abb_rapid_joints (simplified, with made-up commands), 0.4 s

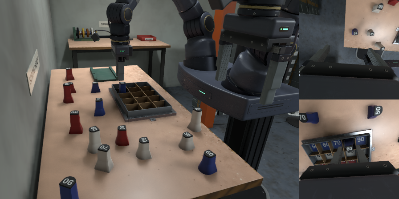R joints -18 40 -2 102 -26 46 40, 452 -98 96, 0 0 -100, -7 -100 0, 38. L joints -1 2 -25 107 -20 65 -17, 341 400 229, 0 0 -100, 0 -100 0, 110. Torso joints 436. Base. Camera 644 700 364, -34 -85 -41, -93 35 5
T_ROB_R: MoveAbsJ [-17.8,39.8,-1.9,102.5,-25.5,46.4,39.6], v10, fine, tool0;
T_ROB_R: g_MoveTo 38.3;
T_ROB_L: MoveAbsJ [-1.3,1.6,-25.5,106.5,-19.5,64.9,-16.9], v10, fine, tool0;
T_ROB_L: g_MoveTo 110.0;
Set_torso [436.4];
Set_base [0.0,0.0,0.0];

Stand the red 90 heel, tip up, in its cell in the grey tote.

T_ROB_R: MoveAbsJ [-18.6,47.3,-8.3,86.1,-17.4,52.7,58.2], v200, fine, tool0;
T_ROB_R: g_MoveTo 42.1;
